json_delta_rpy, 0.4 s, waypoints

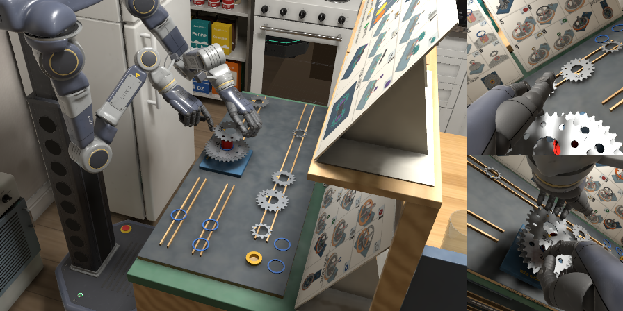R 321 15 107, 3 4 -100, 99 -10 2, 0, tips 33 78 94, 29 108 122, 6 40 64, -10 37 59, -22 37 54. L 454 22 101, -1 -29 -96, -98 18 -5, 0, tips 64 -96 79, 23 -81 105, 4 -85 111, -14 -79 106, -32 -68 91. Base. Camera 780 -1077 899, -23 76 -61, 95 30 3

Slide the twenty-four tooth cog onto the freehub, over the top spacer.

{"right": {"position": {"x": 1.4, "y": -19.8, "z": -3.6}, "rotation": {"roll": -0.3, "pitch": -0.2, "yaw": -1.8}, "thumb": {"thumb_x": 0.1, "thumb_y": -0.1, "thumb_z": 0.8}, "index": {"index_x": 1.4, "index_y": 12.6, "index_z": -5.8}, "middle": {"middle_x": 0.0, "middle_y": -0.3, "middle_z": 0.1}, "ring": {"ring_x": 0.0, "ring_y": 0.1, "ring_z": 0.5}, "little": {"little_x": 0.1, "little_y": 0.0, "little_z": 0.3}}, "left": {"position": {"x": -2.9, "y": -24.8, "z": -4.3}, "rotation": {"roll": -0.4, "pitch": -0.1, "yaw": -1.3}, "thumb": {"thumb_x": 0.0, "thumb_y": 0.1, "thumb_z": 0.0}, "index": {"index_x": 0.0, "index_y": 0.1, "index_z": 0.0}, "middle": {"middle_x": 0.8, "middle_y": 6.6, "middle_z": -1.0}, "ring": {"ring_x": 0.6, "ring_y": 1.3, "ring_z": 0.0}, "little": {"little_x": 0.0, "little_y": 0.1, "little_z": 0.0}}, "base": {"forward": -0.7, "left": 0.0, "turn_left": 0.0}}
